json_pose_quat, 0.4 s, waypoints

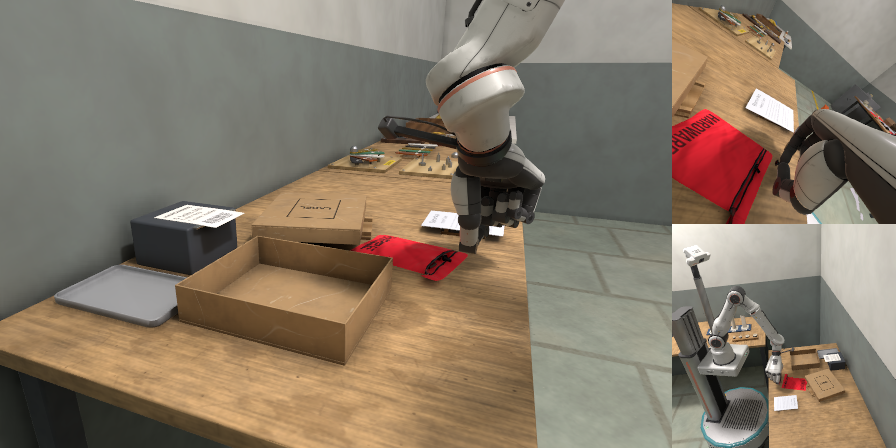R 480 -91 28, -1 -9 -100, 0 -100 9, 0, tips 25 56 154, 27 76 156, 9 64 89, -15 61 79, -31 59 72. Base. Camera 303 551 283, 54 -78 -33, -82 -57 1
{"arm": {"position": [0.480, -0.091, 0.028], "rotation": [0.043, 0.999, -0.002, -0.003], "gripper": 0.000, "thumb": [0.025, 0.056, 0.154], "index": [0.027, 0.076, 0.156], "middle": [0.009, 0.064, 0.089], "ring": [-0.015, 0.061, 0.079], "little": [-0.031, 0.059, 0.072]}, "base": [0.000, 0.000, 0.000]}

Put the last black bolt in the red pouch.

{"arm": {"position": [0.487, -0.088, 0.005], "rotation": [0.045, 0.999, -0.009, 0.000], "thumb": [0.025, 0.060, 0.152], "index": [0.027, 0.072, 0.154], "ring": [-0.014, 0.061, 0.079]}}
